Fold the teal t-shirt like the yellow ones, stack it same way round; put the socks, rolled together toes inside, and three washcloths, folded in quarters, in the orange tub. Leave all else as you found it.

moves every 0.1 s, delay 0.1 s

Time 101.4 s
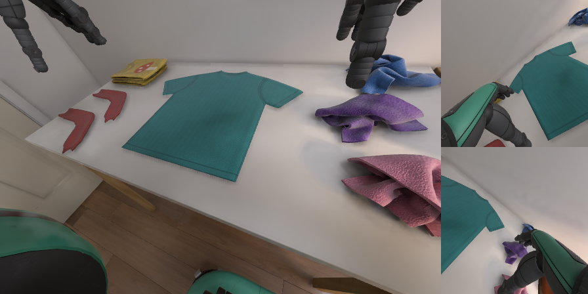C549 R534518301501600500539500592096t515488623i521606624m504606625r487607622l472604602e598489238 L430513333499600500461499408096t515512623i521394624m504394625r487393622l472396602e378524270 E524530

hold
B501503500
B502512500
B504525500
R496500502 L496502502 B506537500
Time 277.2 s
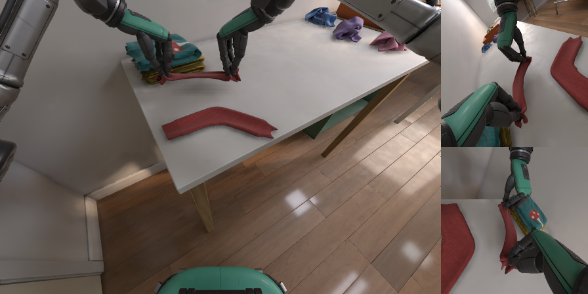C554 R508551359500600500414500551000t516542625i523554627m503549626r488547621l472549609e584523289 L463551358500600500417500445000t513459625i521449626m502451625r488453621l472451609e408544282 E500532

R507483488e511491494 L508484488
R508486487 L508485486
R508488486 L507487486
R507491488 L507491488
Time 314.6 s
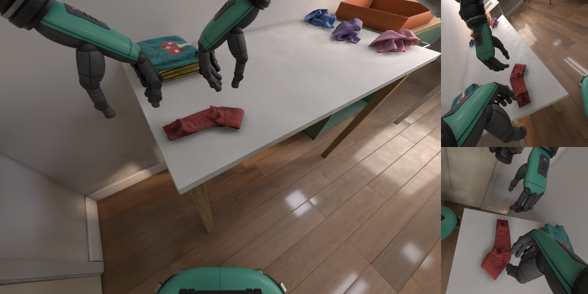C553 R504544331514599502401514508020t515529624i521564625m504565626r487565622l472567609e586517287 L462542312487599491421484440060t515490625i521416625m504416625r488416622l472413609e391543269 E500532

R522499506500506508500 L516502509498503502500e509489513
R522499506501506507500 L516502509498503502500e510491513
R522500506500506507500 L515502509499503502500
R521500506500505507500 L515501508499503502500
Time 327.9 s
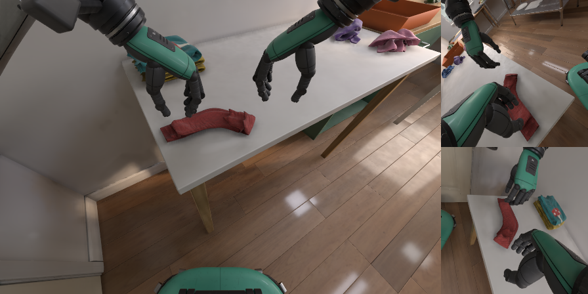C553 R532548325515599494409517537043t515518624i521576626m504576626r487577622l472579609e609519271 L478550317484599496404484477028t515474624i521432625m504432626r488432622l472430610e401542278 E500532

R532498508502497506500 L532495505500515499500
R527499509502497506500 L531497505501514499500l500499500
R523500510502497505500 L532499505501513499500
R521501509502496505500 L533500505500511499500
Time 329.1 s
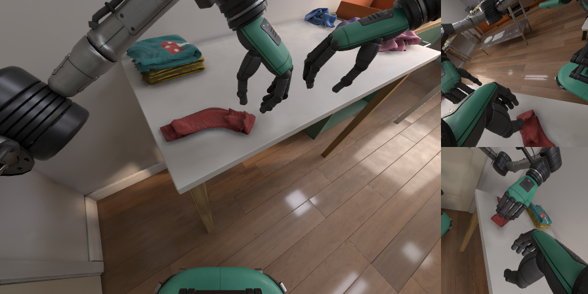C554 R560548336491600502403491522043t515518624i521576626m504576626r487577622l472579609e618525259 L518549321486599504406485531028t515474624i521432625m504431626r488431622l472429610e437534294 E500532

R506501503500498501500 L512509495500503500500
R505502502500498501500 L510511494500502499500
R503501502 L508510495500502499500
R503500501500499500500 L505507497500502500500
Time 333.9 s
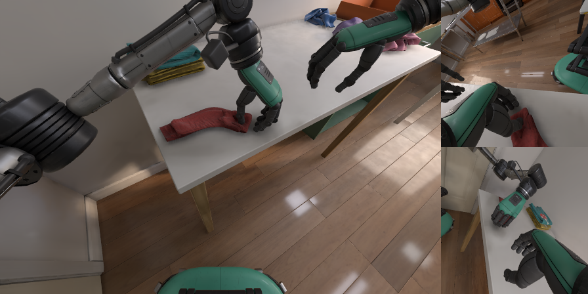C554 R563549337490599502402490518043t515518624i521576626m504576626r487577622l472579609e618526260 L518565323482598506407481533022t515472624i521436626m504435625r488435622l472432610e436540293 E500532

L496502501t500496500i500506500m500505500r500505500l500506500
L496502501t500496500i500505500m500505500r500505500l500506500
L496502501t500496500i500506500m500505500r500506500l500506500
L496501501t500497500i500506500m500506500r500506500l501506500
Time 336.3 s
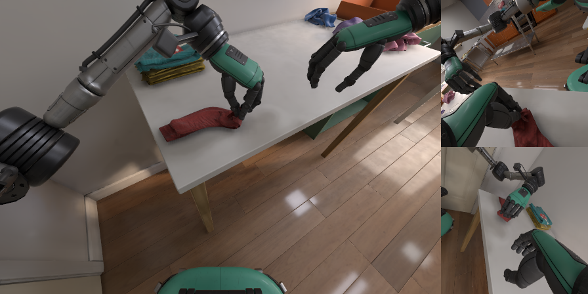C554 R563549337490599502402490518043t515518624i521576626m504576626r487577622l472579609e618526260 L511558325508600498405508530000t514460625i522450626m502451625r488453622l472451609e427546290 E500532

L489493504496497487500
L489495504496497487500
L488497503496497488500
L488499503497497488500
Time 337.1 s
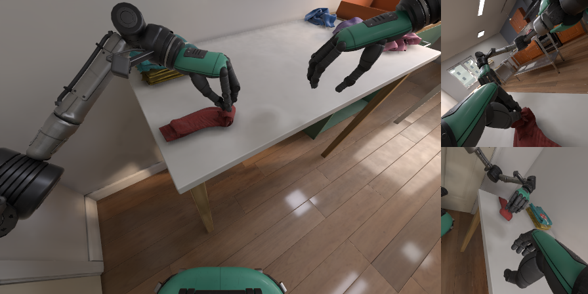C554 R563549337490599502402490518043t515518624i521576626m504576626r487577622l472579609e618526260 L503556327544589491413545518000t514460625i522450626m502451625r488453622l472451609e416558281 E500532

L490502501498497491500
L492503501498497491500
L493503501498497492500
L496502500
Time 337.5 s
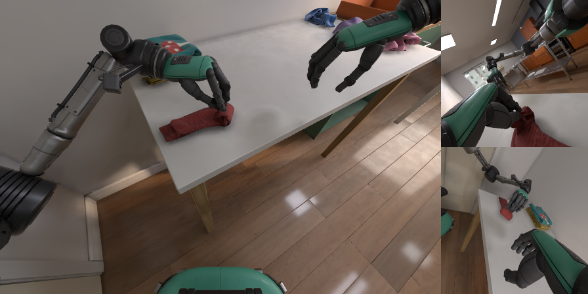C554 R563549337490599502402490518043t515518624i521576626m504576626r487577622l472579609e618526260 L500557328557582491419557513000t514460625i522450626m502451625r488453622l472451609e412563276 E500532

hold
hold
hold
L497500500500498498500
L493501500500496497500
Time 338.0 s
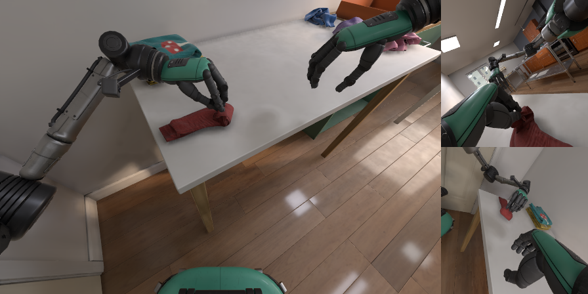C554 R563549337490599502402490518043t515518624i521576626m504576626r487577622l472579609e618526260 L499557328558581491420559512000t514460625i522450626m502451625r488453622l472451609e411565274 E500532

L491502500500495496500
L491502500500495495500
L491504499500495495500
L491504499500494496500
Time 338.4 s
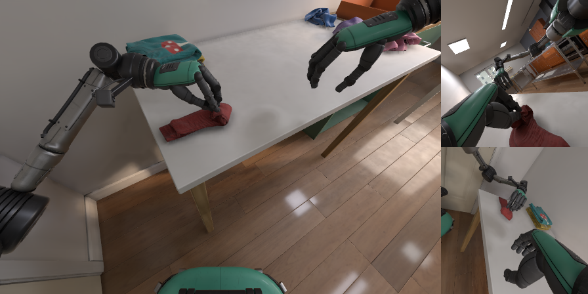C554 R563549337490599502402490518043t515518624i521576626m504576626r487577622l472579609e618526260 L496558328564577496424564506000t514460625i522450626m502451625r488453622l472451609e408568270 E500532

L492505499499494496500
L493506499500495497500
L494506499500495497500
L495505500500496497500
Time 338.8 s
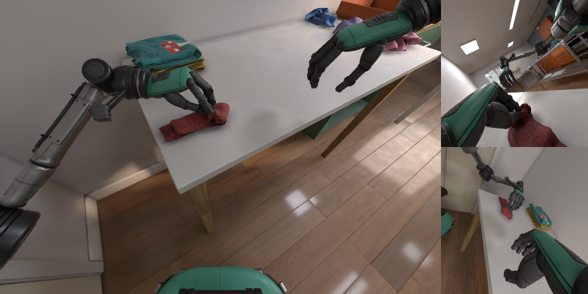C554 R563549337490599502402490518043t515518624i521576626m504576626r487577622l472579609e618526260 L493560328568573501427568499000t514460625i522450626m502451625r488453622l472451609e405571264 E500532

L497504500
hold
hold
hold
hold
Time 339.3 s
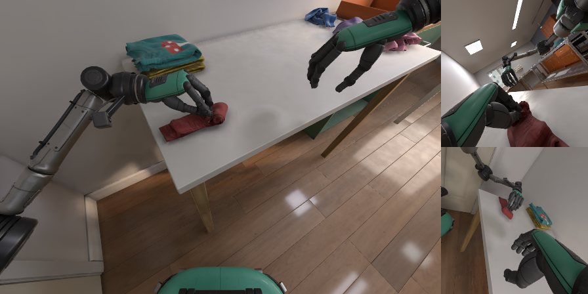C554 R563549337490599502402490518043t515518624i521576626m504576626r487577622l472579609e618526260 L492561328570572503428570497000t514460625i522450626m502451625r488453622l472451609e404572261 E500532

Rt508503501i500506500m500502500
Rt534521496i502522498m500515502r500507501l500501500
Rt551542482i504550486m500544499r499529499l496512498
Rt545560465i505556475m500562486r497548491l492525492
Rt513565455i504541476m501558476r496552481l490535483
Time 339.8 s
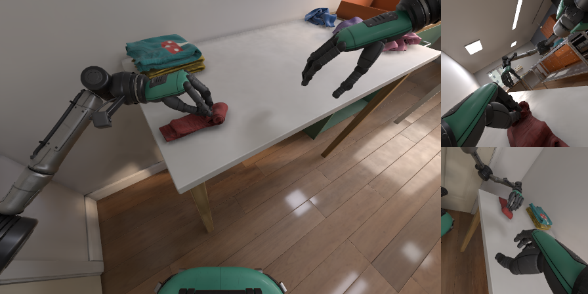C554 R563549337490599502402490518049t558544616i523612620m504605628r486595623l470586608e618526260 L492561328570572503428570497000t514460625i522450626m502451625r488453622l472451609e404572261 E500532

Rt487550464i502517486r497534482l492531479
Rt484528479i501508492m501514488r499516488
Rt490510493m500505494r499509491l498508491
Rt497503498r499507493
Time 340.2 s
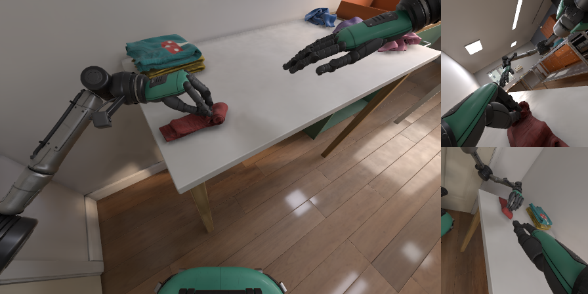C554 R563549337490599502402490518028t558603574i526642599m505651604r483639604l461621587e618526260 L492561328570572503428570497000t514460625i522450626m502451625r488453622l472451609e404572261 E500532

R498501498501500501500t498501500
R494502496501500502500t499500501l500501499
R490503494501499503500
R487504492502499504500
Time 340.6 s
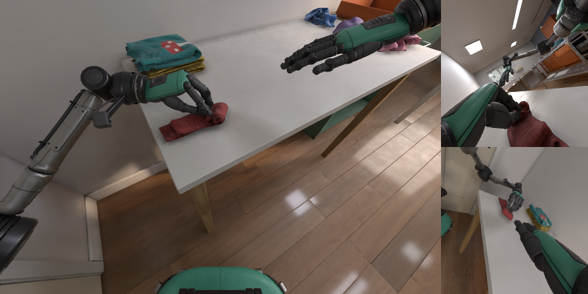C554 R561550336488599502402487518029t555604574i527643597m504653602r482645598l460623585e618527259 L492561328570572503428570497000t514460625i522450626m502451625r488453622l472451609e404572261 E500532

R484507490502499505500
R481508489502499506500
R480509489503498507500
R478510489503498507500
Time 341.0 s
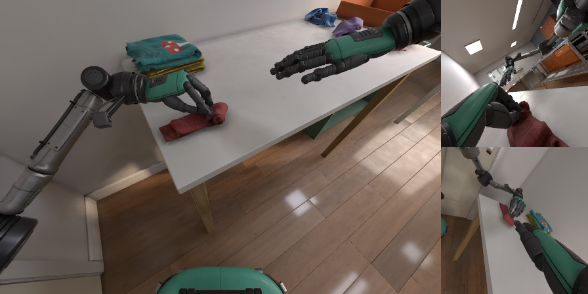C554 R553553332480598506403480515029t556604574i527643597m504653601r482645598l460623585e620529256 L492561328570572503428570497000t514460625i522450626m502451625r488453622l472451609e404572261 E500532

R477512489503498508500
R476513489504498508500
R477514490504498508500
R477514491504498508500
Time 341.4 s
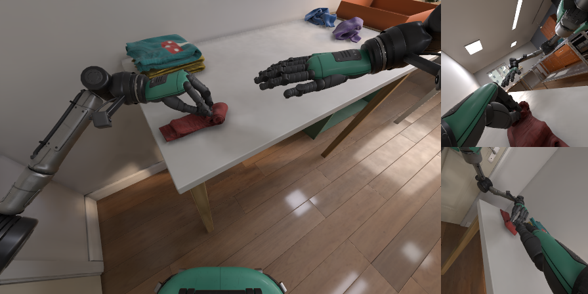C554 R544557328470595509405469511029t556604574i527643597m504653601r482645598l460623585e622532253 L492561328570572503428570497000t514460625i522450626m502451625r488453622l472451609e404572261 E500532

R475515495503498508500e499506500
R473515500503498507500e496507506
R472514503504498506500e493509511
R474515505504498505500
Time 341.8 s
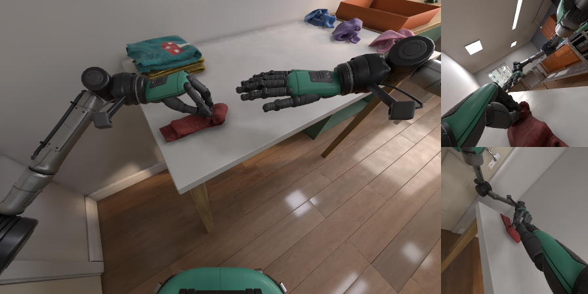C553 R531564327459590513410458506029t556604574i527643597m504653601r482645598l460623585e621535253 L492562329570572503428570497000t514460625i522450626m502451625r488453622l472451609e404573261 E500532

R478515506504498505500
R482516505503498505500
R487515503502499504500
R491515502
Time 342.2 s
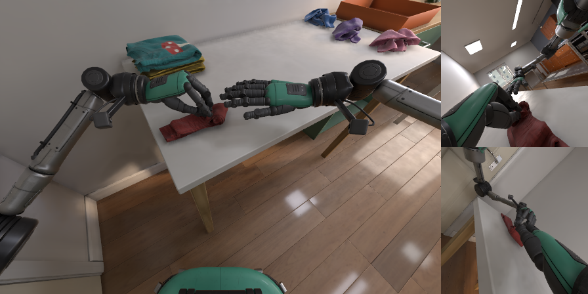C553 R522571329452586516413451502029t556604574i527643597m504653601r482645598l460623585e618541258 L492562328570572503428570497000t514460625i522450626m502451625r488453622l472451609e404573261 E500532

R495513501
R497511500
R498506500
hold
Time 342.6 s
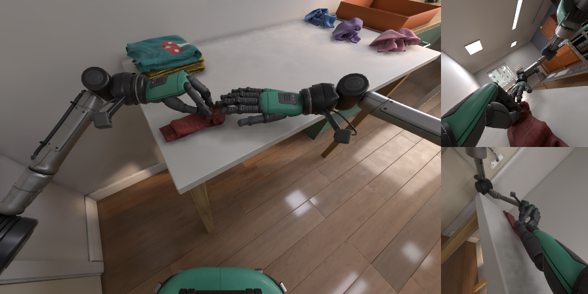C553 R520576330451586517413450501029t556604574i527643597m504653601r482645598l460623585e616544259 L492562328570572503428570497000t514460625i522450626m502451625r488453622l472451609e404573261 E500532

hold
R501500499 Lm503510495
Lt505470485i497518492m503507496r500498500l500498501
Lt503487494i499504498m502499499r499494500l499493501
Lt501504499i499495499m501490500r500487500l499489501
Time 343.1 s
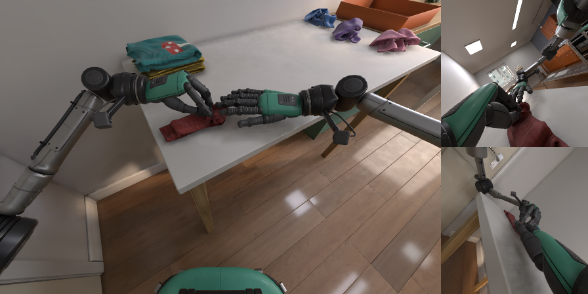C553 R520577329451586517413450501029t556604574i527643597m504653601r482645598l460623585e616544259 L492562328570572503428570497000t514460625i522450626m502451625r488453622l472451609e404573261 E500532

Lt501509500i499488501m501488500r500489500l500488500
Lt502510500i499487499m501488500r501493499
Lm501495500r500495500l501495499
Rm500499501 Lt500502500i500497499
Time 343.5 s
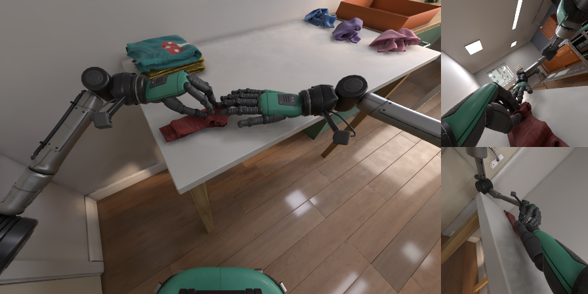C553 R520577329451586517413450501029t556604574i527643597m504653602r482645598l460623585e616544259 L492562328570572503428570497011t515466624i521440626m504440625r488441622l472438610e404573261 E500532

Li500501500m500498501
Rm500499502 Lt500497500i501500500r500502500l500502500
Lt500493499i500502500m499500500r500504500l500504500
L499499499t501490498i500503499m500502500
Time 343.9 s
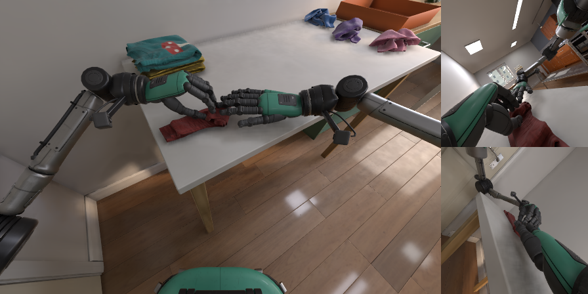C553 R520576329451585517413450501029t556604574i527643597m505652602r482645598l460623585e616544259 L492562328570572503428570497016t515469624i521438625m504438625r487438622l472436609e404573261 E500532

Rm500501499 L498498499t500495499i500502500m500501500
L497496500t500499500r500502500l500502500
L496495500m500501500
L495494499t500502501
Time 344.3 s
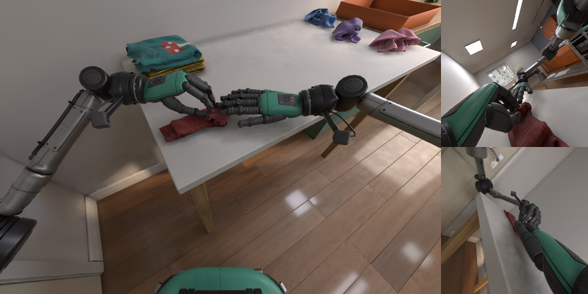C553 R520577329451586517413450501029t556604574i527643597m504653603r482645598l460623585e616544259 L491561328570572503428570497006t516461623i521440625m504440625r487442622l472440609e403572261 E500532

L494493499t499507501i500499500m500498500r500495500l500495500
L492491499
L491491499
L493493500
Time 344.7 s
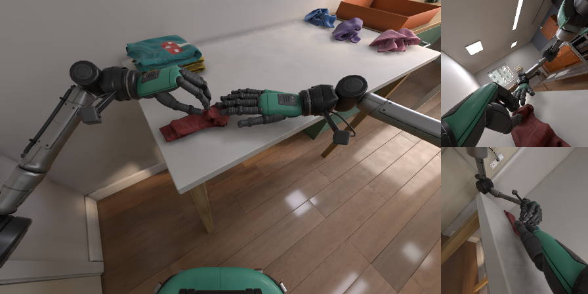C553 R520577329451586517413450501029t556604574i527643597m504653602r482645598l460623585e616544259 L488558328570572503428570497013t515467624i521439625m504439625r487440622l472438609e402571261 E500532

hold
hold
hold
L498498498500498502500t500505500i500495500m500496500r500495500l500495500
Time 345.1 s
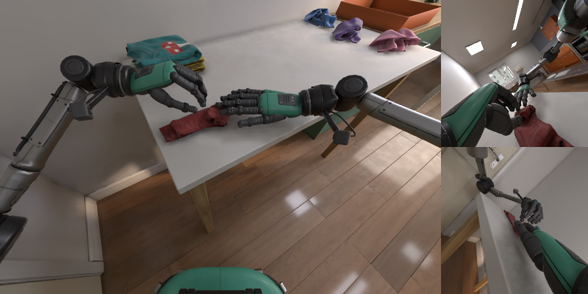C553 R520577329451586517413450501029t556604574i527643597m504653602r482645598l460623585e616544259 L486556328570572503428570497015t515468624i521438625m504438625r487438622l472436609e401570261 E500532

L496496496499497504500t500510500i500489500m500490500r500491500l500489500
L494495495499496506500t501515500i500485500m500485500r500485500l500486501
L493494494499496508500t501513500i500487500m500487500r500486500l500487500e485485497
L492494493498495509500e483483497
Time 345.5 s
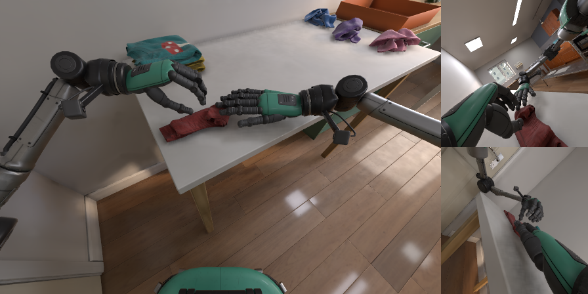C553 R520576329451586517413450501029t556604574i527643597m504653602r482645598l460623585e616544259 L485555327567574504426567495028t514475624i521431625m504431625r487432622l472429609e398568260 E500532

L491494493498494510500t500504500
L490494492498494511500
L489494492498493512500
L489496491497493513500
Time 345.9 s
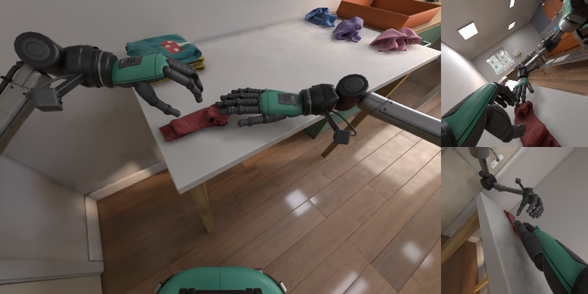C554 R520576329451586517413450501029t556604574i527643597m504653602r482645598l460623585e616544259 L481553325555583508418555487049t515485624i521421625m504421625r487420622l472419609e391560258 E500532

L489497491497493513500
L489497492497492514500
L489498492496492514500
L488500491495493514500
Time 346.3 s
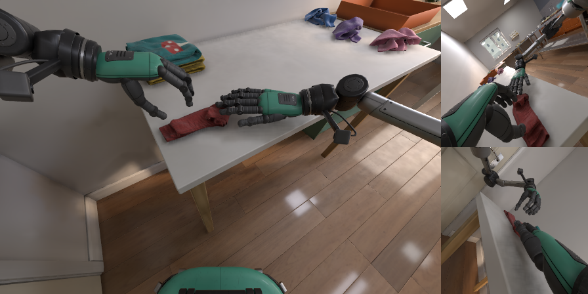C554 R520576329451586517413450501029t556604574i527643597m504653602r482645598l460623585e616544259 L475552321534594509410535473050t515486624i521421625m504421625r487420622l472418609e386552257 E500532

L487502490494493514500
L486503491494493514500
L487505491494493513500
L489507493495494512500
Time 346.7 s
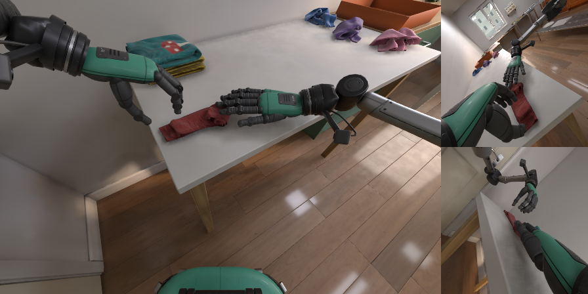C554 R520576329451586517413450501029t556604574i527643597m504653602r482645598l460623585e616544259 L468553317513599504409513461050t515486624i521421625m504421625r487420622l472418609e384546257 E500532

L491509494495494512500
L494509495495495512500
L497509497495495510500
L500510499496496508500
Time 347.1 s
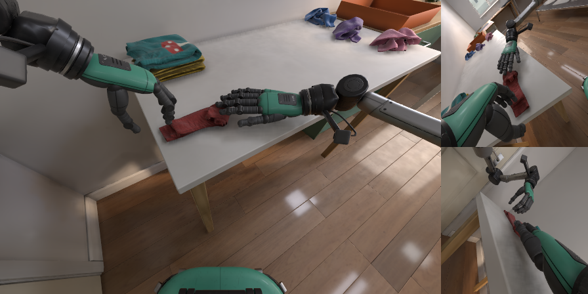C554 R520576329451586517413450501029t556604574i527643597m504653602r482645598l460623585e616544259 L463557314495600497412494452050t515486624i521421625m504421625r487420622l472418609e385544260 E500532

L500511500497497506500
L501512500498498504500
L500512499
L500507499500500501500
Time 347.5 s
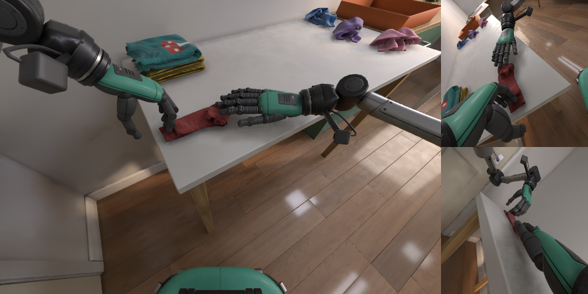C554 R520576329451586517413450501029t556604574i527643597m504653602r482645598l460623585e616544259 L463561313486599491416483448050t515486624i521421625m504421625r487420622l472418609e387545262 E500532

hold
hold
L500500500
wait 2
L500501500m500499501
hold
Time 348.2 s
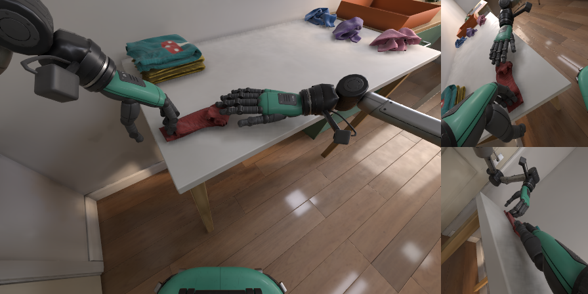C554 R520576329451586517413450501029t556604574i527643597m504653602r482645598l460623585e616544259 L463563313485598491416483448050t515486624i521421625m504421625r487420622l472418609e387545262 E500532

L500501499
L500501499
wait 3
Li499499501
hold
Lm499498500
hold
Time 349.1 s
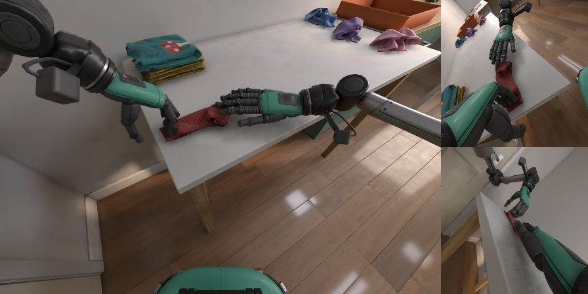C554 R520576329451586517413450501029t556604574i527643597m504653602r482645598l460623585e616544259 L463564313485599491416483448050t515486624i520421626m504421625r487420622l472418609e387545262 E500532

Li500499500
Lm500499500
R499500500
R498501501500499500500
R496501501500498500500 Li501499499
R494502501500498499500 Lm501499500
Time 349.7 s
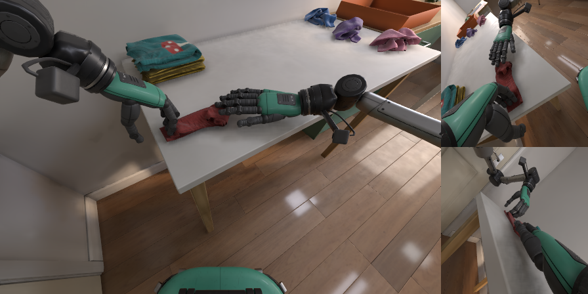C554 R519577330451586516413450500029t556604574i527643597m504653602r482645598l460623585e616544259 L463564313485599491416483448050t515486624i520421626m503420625r487420622l472418609e387545262 E500532

R494502501500498499500
R493502502500496500500e494500508 L499501500
R493501502500495500500 Li500499501m500499501
R493500502500495500500
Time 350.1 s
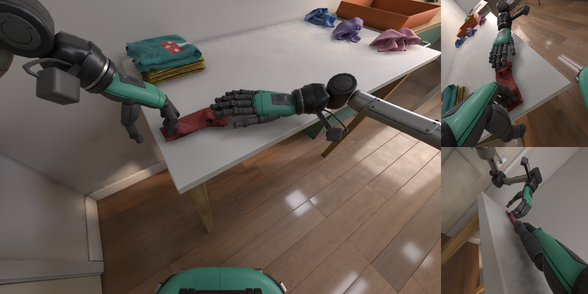C553 R516578330451586514413451496029t556604574i527643597m504653602r482645598l460623585e614545262 L463564313485599491416483448051t515486624i521420625m504420625r487420622l472418609e387546262 E500532

R493501503500495500500 L500501500i500500501
R494500503500495500500
R495500502500496500500
R497500502 L500501500
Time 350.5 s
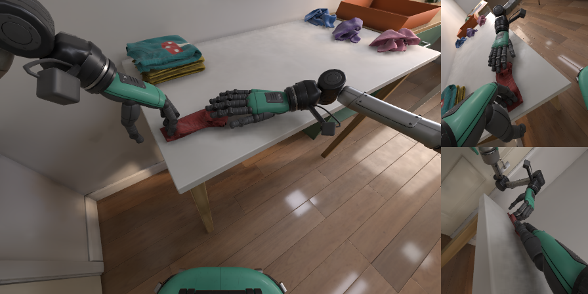C553 R514578331450586510414451490029t556604574i527643597m504653602r482645598l460623585e610546267 L463564313485599491416483448050t515486624i521421626m504420625r487420622l472418609e387545262 E500532

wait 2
Li500499499
L500500500t500498500i500502499m500502500r500502500l500503500
R501497499 L500497500t500495500i500505500m500505500r500505500l500506500
R504493498499501499500 L500494500m500505500r500505500
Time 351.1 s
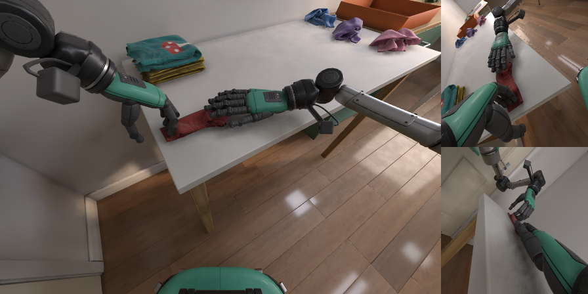C553 R513578331450586510414451489029t556604574i527643597m504653602r482645598l460623585e609547268 L463564313485599491416483448049t515485624i521422625m504421625r487421622l472420609e387545262 E500532

R507489496499502499500 L501490500499501500500t500496500i500504500m500505500r500505500l501504500
R509487496499503498500 L502487499499502500500t500501500i500501500m500501500r500504500l501503500
R512486496498503498500 L503485500500503500500t500494499i500504499m500502499r500506500l500505500
R515485495497503498500 L503486501500504501500t500499500i500501500m500501500r500501500l500500501
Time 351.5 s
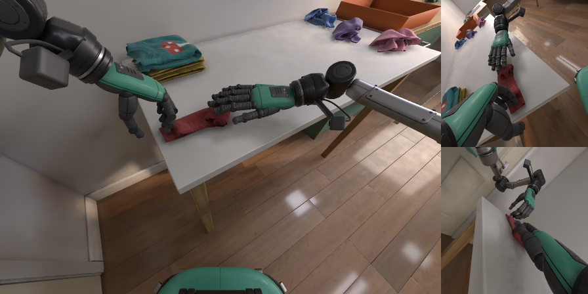C554 R516574330451587510413452492029t556604574i527643597m504653602r482645598l460623585e612544265 L463560313485598490415482450040t515481624i521426625m504426625r487426622l473425609e388545264 E500532

R518485495498503498500 L507486503500506501500t500497500i500501500r500502500l500501500
R522486496499503498500 L512486504500508501500t500492499i500504500m500503500r500498500l500498500
R526487496498503498500e512487486 L517487507500510501500t500499500i499500500m500501500
R528487496498503497500 L522488510499510501500t500501500i500499500l500498500
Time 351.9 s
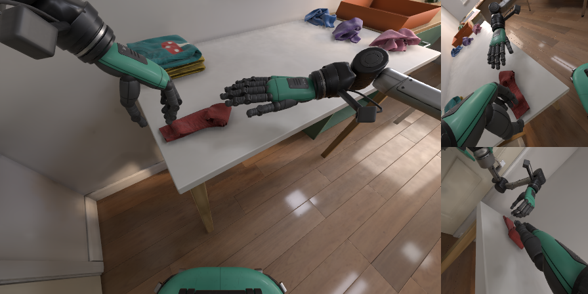C553 R525568328455589510411455498029t556604574i527643597m504653602r482645598l460623585e616540261 L467553315483598492411481459031t515475624i521430625m504429625r487428622l472427609e392543270 E500532

R530488498499503497500 L526490512499510501500t500504501m500499500
R531488498499503498500 L528492513500511501500
R531489498498502498500 L528495512500512502500
R531490499499502497500 L528498511500512503500
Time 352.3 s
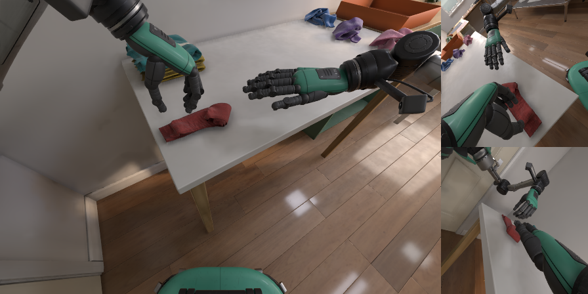C554 R536563327458590510409458503029t556604574i527643597m504653602r482645598l460623585e621536254 L477550320481598493406479472036t515478624i521427625m504428625r487427622l472425609e404541280 E500532

R532490500 L530501511500512503500
R531491499500501498500 L531502511500513502500
R529492499 L529503510500513502500
R525494500499500499500 L527504509501512503500
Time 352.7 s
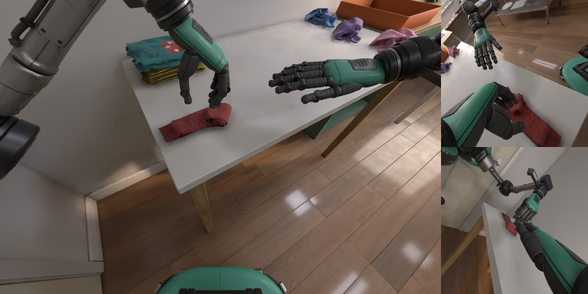C554 R550559327462592510408461505029t556604574i527643597m504653602r482645598l460623585e624533248 L489550325475597496404475490036t515479624i521427625m504428625r487427622l472425609e417539288 E500532

R519495500499500499500 L523506508501510503500
R514497500 L519508507501508503500
R510498499500501499500 L515511505501506504500
R507499499 L513512503501504504500
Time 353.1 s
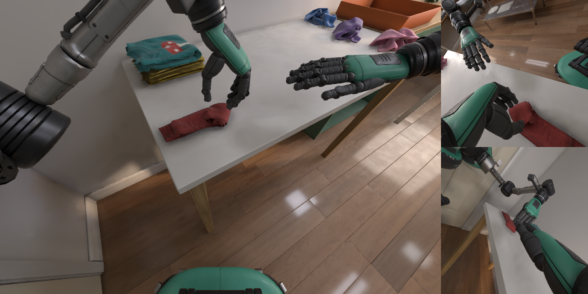C554 R560557327463592510408462506029t556604574i527643597m504653602r482645598l460623585e624532246 L500553329470595501405470506036t515479624i521427625m504428625r487427622l472425609e429537292 E500532

R504499500 L509511502500503503500
R503499500 L506509502500502502500
L503505501
hold
